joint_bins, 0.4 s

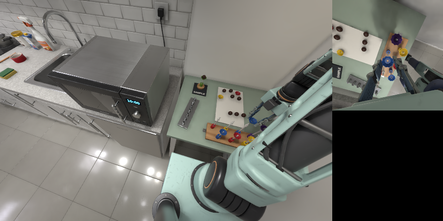R joints 12 17 -19 120 8 44 19, 380 -192 199, 0 0 -100, -81 -58 0, 38. Torso joints 450. Camera -14 155 722, 51 15 -85, 29 -96 0

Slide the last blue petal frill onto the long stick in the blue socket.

129 136 131 133 133 116 125 66 128
